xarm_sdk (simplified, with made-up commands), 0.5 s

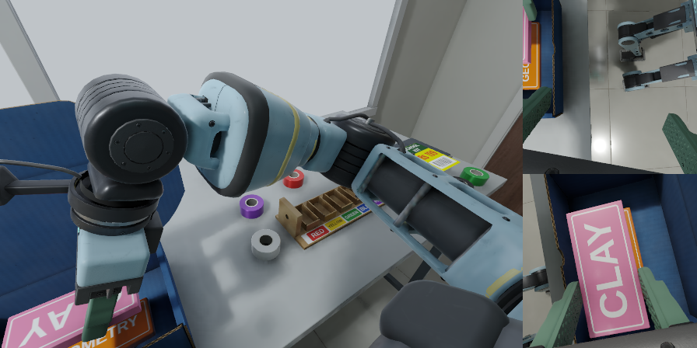R 438 22 925, 5 44 -89, 100 -9 1, 55. L 311 189 1032, -14 -40 -90, -95 32 0, 110. Base. Head -36 36. Camera 224 -51 1193, 65 -48 -59, -59 -81 0
right.set_servo_cartesian([438.0, 22.2, 924.7, 179.4, -26.6, 85.0])
right.set_gripper_position(425)
left.set_servo_cartesian([311.3, 189.1, 1031.8, 179.9, -25.3, -108.7])
left.set_gripper_position(850)
base.move(0.0, 0.0, 0.0)
head.move(-36.0, 36.1)

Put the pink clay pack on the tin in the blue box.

right.set_servo_cartesian([458.2, 43.7, 848.1, 180.2, -25.1, 84.4])
right.set_gripper_position(396)
left.set_servo_cartesian([311.2, 189.1, 1032.0, 179.9, -25.3, -108.7])
base.move(-0.1, -0.2, 0.0)
